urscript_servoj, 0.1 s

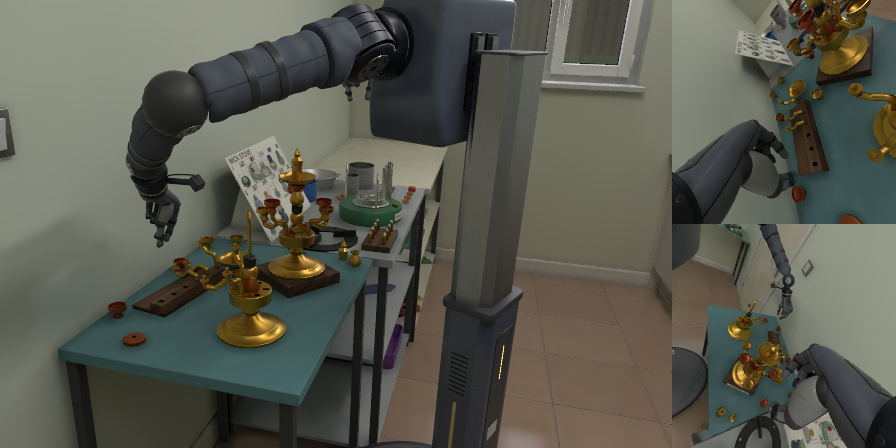R joints 110 73 -100 132 111 -57 -18, 373 -177 489, 0 0 -100, 28 96 0, 25, tips 15 19 124, 15 74 125, 6 44 74, -10 40 66, -21 40 59. L joints 45 71 -74 94 93 -31 -49, 488 364 202, 12 13 -98, -56 83 4, 10, tips 15 -29 125, 15 -65 125, 6 -43 74, -10 -40 66, -21 -39 60. Torso joints 910. Base. Camera -552 1018 656, 60 -73 -33, -76 -65 3
servoj([1.9126, 1.2750, -1.7459, 2.2991, 1.9354, -0.9995, -0.3162]) # right
rq_move(190) # right
set_thumb([0.015, 0.019, 0.124]) # right
set_index([0.015, 0.074, 0.125]) # right
set_middle([0.006, 0.044, 0.074]) # right
set_ring([-0.010, 0.040, 0.066]) # right
set_little([-0.021, 0.040, 0.059]) # right
servoj([0.7767, 1.2407, -1.2995, 1.6395, 1.6226, -0.5358, -0.8478]) # left
rq_move(230) # left
set_thumb([0.015, -0.029, 0.125]) # left
set_index([0.015, -0.065, 0.125]) # left
set_middle([0.006, -0.043, 0.074]) # left
set_ring([-0.010, -0.040, 0.066]) # left
set_little([-0.021, -0.039, 0.060]) # left
set_torso([0.910])
set_base([0.000, 0.000, 0.0000])

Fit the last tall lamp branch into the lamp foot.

servoj([1.9118, 1.2794, -1.7458, 2.2968, 1.9389, -1.0012, -0.3236]) # right
rq_move(191) # right
set_middle([0.006, 0.043, 0.073]) # right
set_little([-0.021, 0.040, 0.060]) # right
servoj([0.7795, 1.2398, -1.3004, 1.6428, 1.6141, -0.5376, -0.8382]) # left
rq_move(229) # left
set_thumb([0.015, -0.030, 0.125]) # left
set_middle([0.006, -0.044, 0.074]) # left
set_ring([-0.010, -0.040, 0.065]) # left
set_little([-0.021, -0.039, 0.059]) # left
set_base([0.000, 0.000, -0.0242])
